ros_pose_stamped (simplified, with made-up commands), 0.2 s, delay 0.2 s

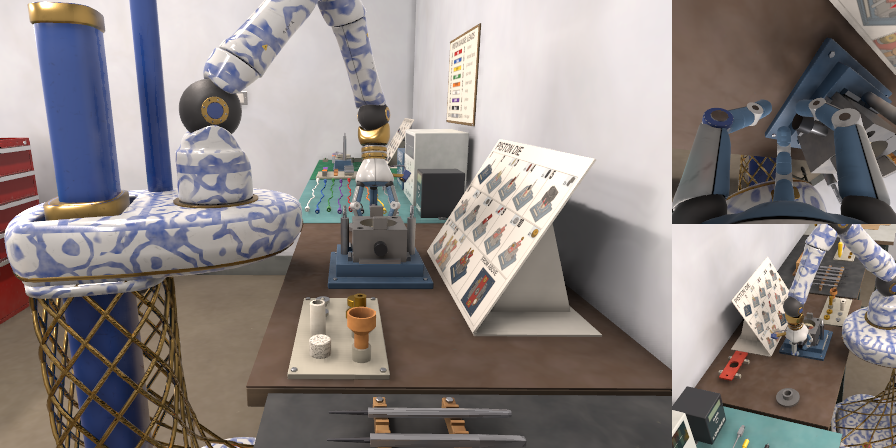R 410 89 73, -5 -24 -97, -24 -94 24, 33, tips 0 -25 147, 21 12 146, -21 12 147. Base. Camera 79 -943 337, 22 95 -24, 97 -23 -1
pose: {position: {x: 0.4095, y: 0.0894, z: 0.0725}, orientation: {x: 0.985, y: -0.125, z: -0.011, w: 0.122}}
gripper: {position: 0.0325}
thumb: {thumb_x: 0.0000, thumb_y: -0.0248, thumb_z: 0.1466}
index: {index_x: 0.0208, index_y: 0.0118, index_z: 0.1463}
middle: {middle_x: -0.0209, middle_y: 0.0120, middle_z: 0.1466}
base: {forward: 0.0000, left: 0.0000, turn_left: 0.000}

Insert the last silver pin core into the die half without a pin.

pose: {position: {x: 0.4096, y: 0.0893, z: 0.0725}, orientation: {x: 0.985, y: -0.125, z: -0.011, w: 0.122}}
gripper: {position: 0.0226}
thumb: {thumb_x: 0.0000, thumb_y: -0.0189, thumb_z: 0.1466}
index: {index_x: 0.0168, index_y: 0.0098, index_z: 0.1463}
middle: {middle_x: -0.0169, middle_y: 0.0100, middle_z: 0.1466}
base: {forward: 0.0001, left: -0.0001, turn_left: 0.000}
